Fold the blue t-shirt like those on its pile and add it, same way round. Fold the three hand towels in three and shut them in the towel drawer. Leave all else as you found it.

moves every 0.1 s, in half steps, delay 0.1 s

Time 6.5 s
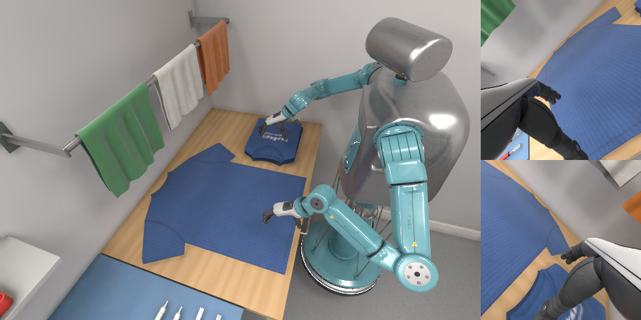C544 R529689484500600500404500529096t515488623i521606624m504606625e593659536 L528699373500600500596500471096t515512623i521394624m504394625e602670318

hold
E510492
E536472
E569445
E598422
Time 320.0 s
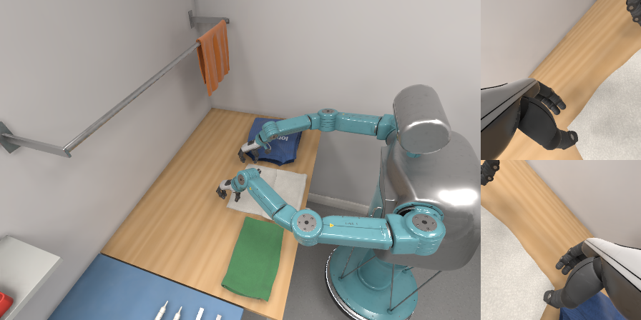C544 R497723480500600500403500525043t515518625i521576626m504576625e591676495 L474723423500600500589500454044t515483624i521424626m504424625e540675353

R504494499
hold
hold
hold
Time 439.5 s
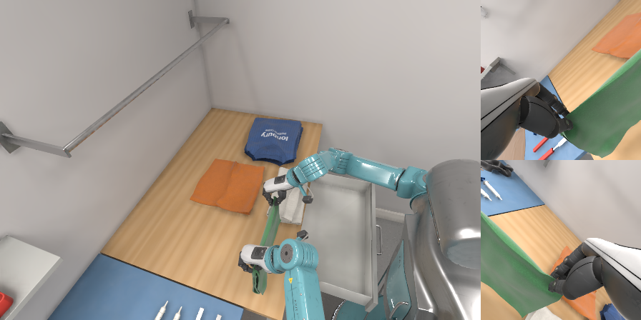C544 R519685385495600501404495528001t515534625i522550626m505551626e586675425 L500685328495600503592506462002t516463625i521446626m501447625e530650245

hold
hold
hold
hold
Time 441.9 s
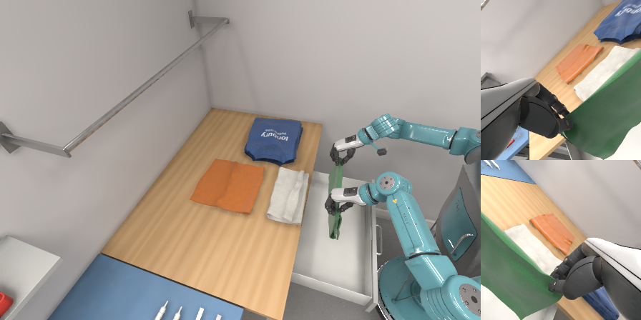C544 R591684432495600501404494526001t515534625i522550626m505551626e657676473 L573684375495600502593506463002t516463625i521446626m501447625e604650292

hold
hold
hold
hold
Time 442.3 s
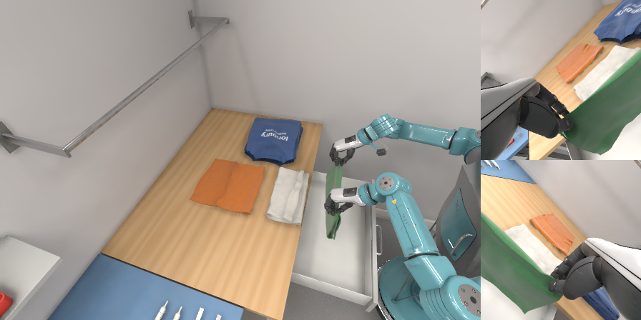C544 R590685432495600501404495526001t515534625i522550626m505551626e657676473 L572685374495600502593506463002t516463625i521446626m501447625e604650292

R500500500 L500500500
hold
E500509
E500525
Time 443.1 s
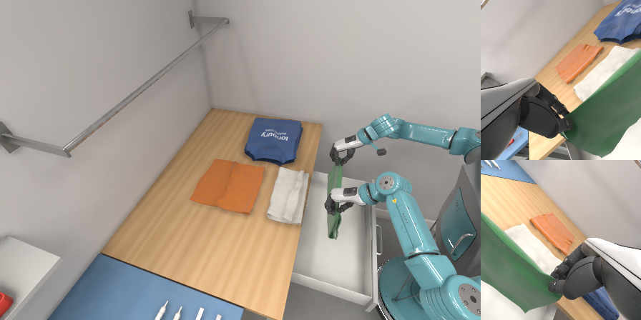C544 R590685432495600501404495526001t515534625i522550626m505551626e657676473 L572684374495600502593506463002t516463625i521446626m501447625e604650292

hold
hold
hold
hold
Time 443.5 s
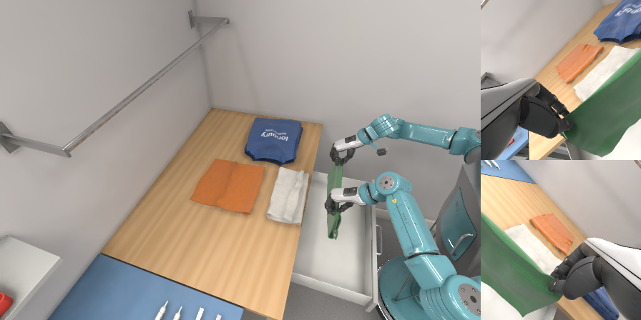C544 R590685432495600501404495526001t515534625i522550626m505551626e657675473 L572684374495600502593506463002t516463625i521446626m501447625e604650292

hold
hold
hold
hold
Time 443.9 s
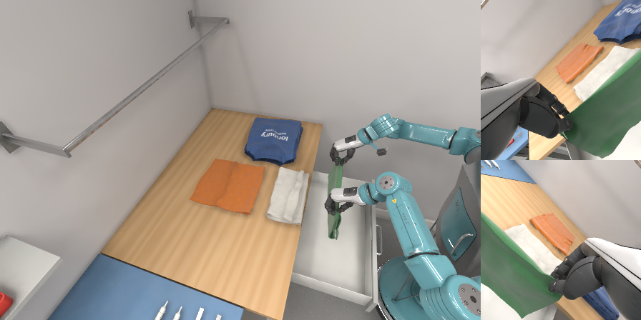C544 R590685432495600501404495526001t515534625i522550626m505551626e657675473 L572684374495600502593506463002t516463625i521446626m501447625e604650292

hold
hold
hold
hold
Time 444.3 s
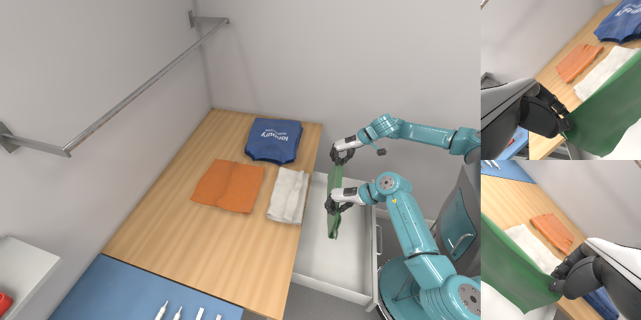C544 R590685432495600502404495526001t515534625i522550626m505551626e657675473 L572684374495600502593506463002t516463625i521446626m501447625e604650292

hold
hold
hold
hold
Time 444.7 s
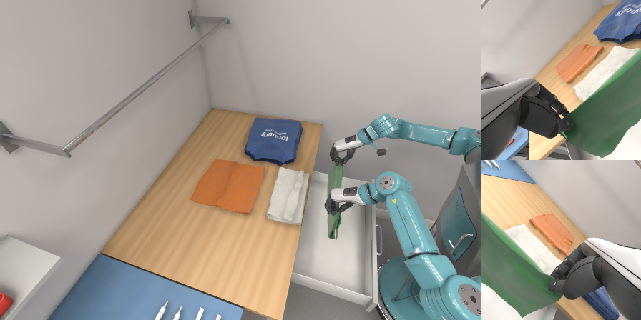C544 R590685432495600502404495526001t515534625i522550626m505551626e657675473 L572684374495600502593506463002t516463625i521446626m501447625e604650292

hold
hold
R510500497 L510500497
R522502495e507492510 L519502494
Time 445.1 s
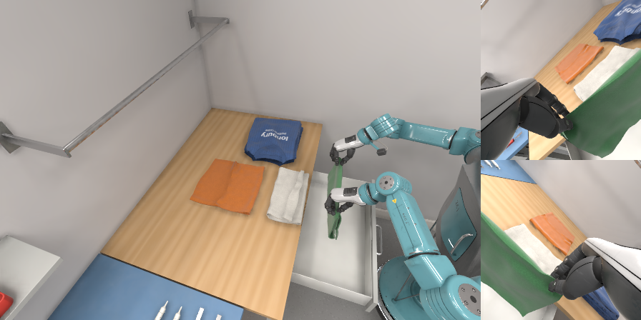C544 R591685432495600502404495526001t515534625i522550626m505551626e657676473 L573684374495600502593505463002t516463625i521446626m501447625e604650291

R527502493e511488515 L525502492
R527500493e511488513 L527502491
R527502493499500498500e511484515 L527502491499500498500
R529504493e515480520 L529504491
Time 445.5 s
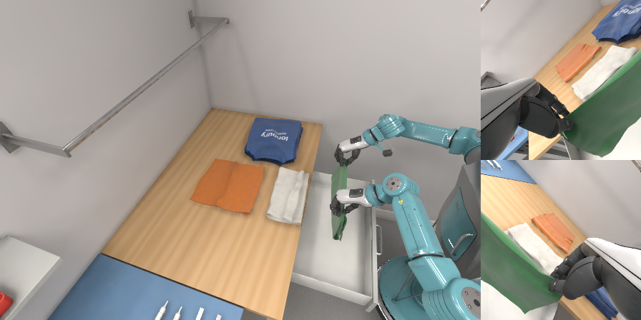C544 R596685430495600502404494526001t515534625i522550626m505551626e659673476 L578685373495600503593506463002t516463625i521446626m501447625e605650289

R531506492e514478518 L530506490
R533506491e514478518 L530506490
R533506491e516476518 L530508490497502499500
R533508491499500498500e516476516 L532510490
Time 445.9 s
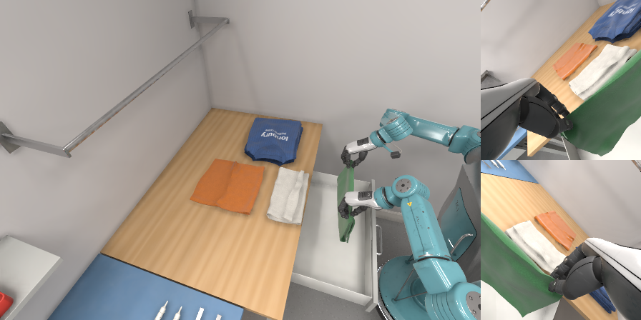C544 R602686429495600501404495527001t515534625i522550626m505551626e662669479 L584686371495600502593505463002t516463625i521446626m501447625e605650288

R535510491e515476514 L534510489
R535512491e515476514 L532512488499500498500
R533512491499498498500e514476512 L530514490
R535514491e514478510 L532516490
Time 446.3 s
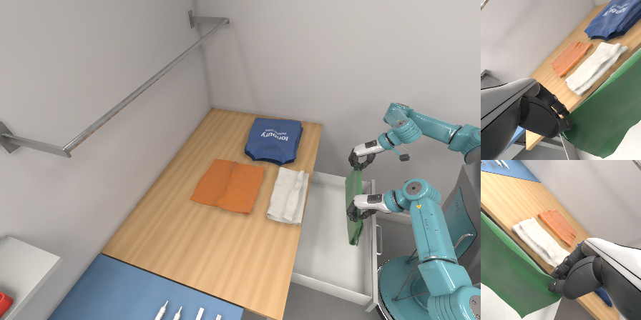C544 R610688426495600501404495527001t515534625i522550626m505551626e666663483 L592688369496600502593504462002t516463625i521446626m501447625e606651286

R535516491499500498500e511488507 L534520489499500498500
R536520488499500496500 L536524486499500496500
R536528488 L536530486
R537534490499500496500e506504504 L534536489497500497500
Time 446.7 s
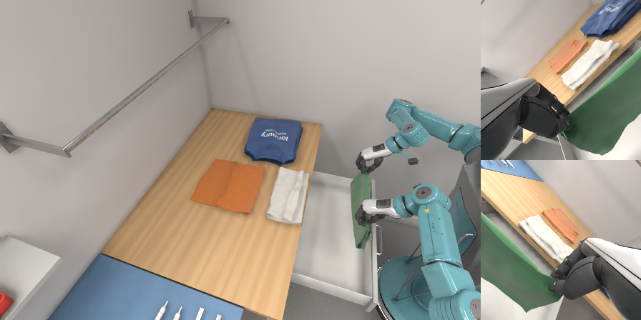C544 R618692424497600501404497526001t515534625i522550626m505551626e667663484 L599693366498600502593503462002t516463625i521446626m501447625e606653285

R535540491e508496506 L530540490
R529544491499500496500e506502504 L525542492499500496500
R519544494 L517544493
R511546496 L509546495
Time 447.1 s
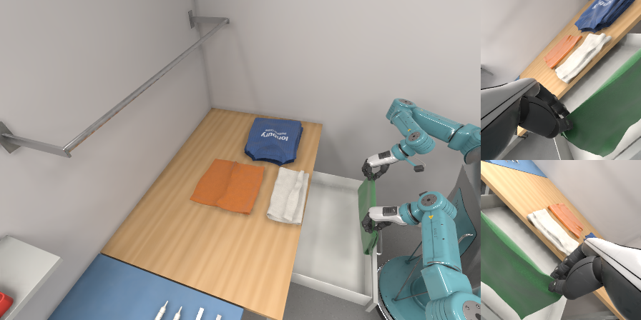C544 R624701422499600500404499526001t515534625i522550626m505551626e669664485 L605701364499600501593501462002t516463625i521446626m501447625e605657284

R508548499501500497500 L504548499
R504550501 L502550499
R502554499 L502554499e499524504
R502556499 L502554499
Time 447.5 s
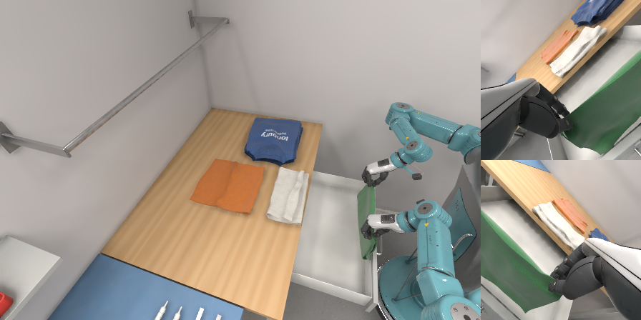C544 R626711421500600500404500527001t515534625i522550626m505551626e669670485 L606712364500600501593501462002t516463625i521446626m501447625e605663285

R503554501 L499554498
R501552502 L497552499499500498500
R492552502499500498500 L492550502
R485552505 L485550505497500497500
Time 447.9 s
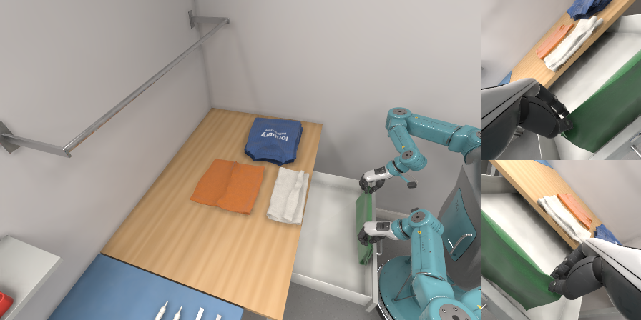C544 R626722421500600500404500527001t515534625i522550626m505551626e670677485 L606723364500600500593500462002t516463625i521446626m501447625e605669285

R478544509499500496500 L473544507
R470536512499498496500 L467534509499500496500
R462530512499498496500 L461528510499500496500e499502504
R459526515498500494500 L456526514498500494500
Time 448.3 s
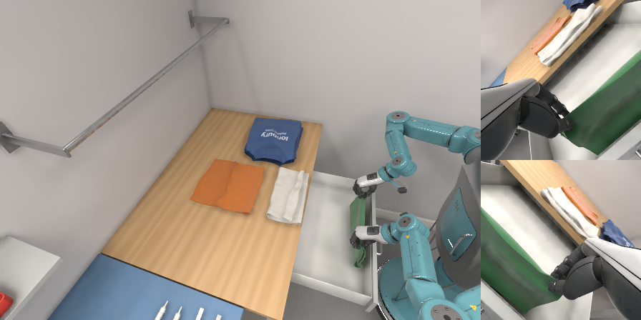C544 R621730423502600499404503526001t515534625i522550626m505551626e671680485 L601730365503600499593497462002t516463625i521446626m501448625e605672285

R459526515498500494500 L458526514498500494500
R461530515498500494500 L461528510498500494500
R464530514500500494500 L463530510498500494500
R466530511500500494500 L465530509498500494500
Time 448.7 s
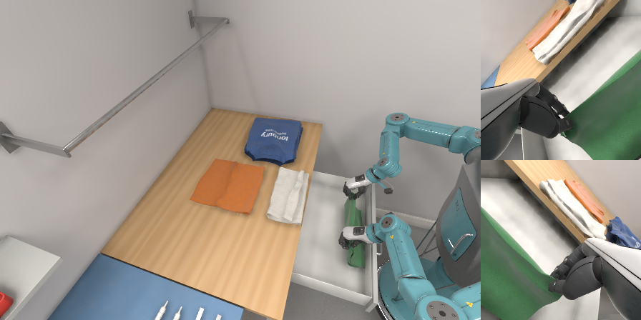C544 R612737426507600498404508526001t515534625i522550626m505551626e670682483 L592737369507600497592492462002t516463625i521447626m502448625e605674288

R468532510498500494500 L467530509496500495500
R470532512498500494500 L470532510496500495500
R472532511498500494500 L473532509498500494500
R474532511 L475532506499500496500
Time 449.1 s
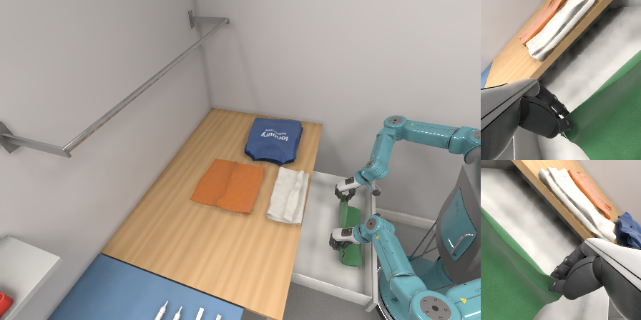C544 R605743428512599497404513526001t515534625i522550626m505551626e668684481 L586743371512599495592487462002t516464625i521447626m502448625e604677292

R478532509499500496500 L475530506499500496500
R480532509 L477530505e497506518
R479530507499498496500 L478530505499500498500
R479528507 L478528505499500496500
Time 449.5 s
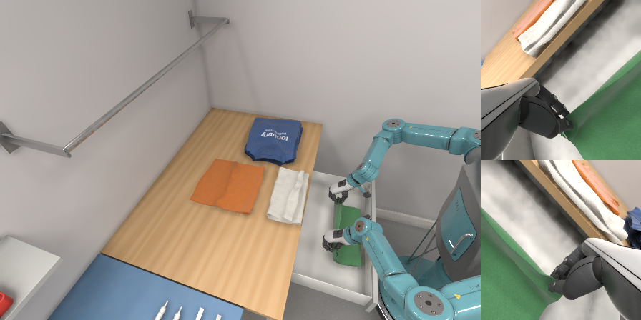C544 R601749429514599496405515526001t515534625i522550626m505551626e667686479 L582749372514599494591485462001t516464625i521447626m502448625e604678294

R482528508501500496500 L480528504
R482526508501500496500 L483526506499500496500
R483524507499500496500 L482524504497500497500
R485524507 L482520504
